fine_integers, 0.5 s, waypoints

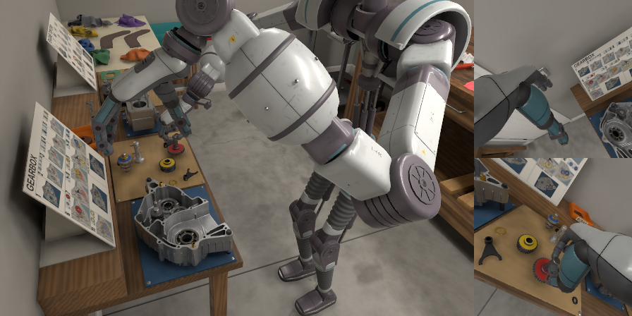R 582 -312 69, 5 0 -100, 100 0 5, 6, tips 24 37 133, 28 71 136, 9 56 79. L 730 302 521, 0 0 -100, -100 0 0, 119, tips 22 14 152, 30 -130 154, 6 -130 154. Base. Camera 773 870 895, -29 -74 -61, -94 35 3
58191,-31191,6939,21915,21973,496,611,2429,3690,13321,2782,7096,13578,860,5584,7874,72955,30227,52080,22172,-22177,-12,11900,2154,1365,15191,2990,-12961,15359,581,-13011,15448,0,0,0

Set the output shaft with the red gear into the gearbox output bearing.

58176,-31199,7592,21912,21969,508,0,2547,4675,12845,2918,5885,12884,862,5598,7878,72924,30226,52117,22174,-22179,-8,11900,2154,1365,15191,2990,-12961,15359,581,-13012,15448,11,-13,2
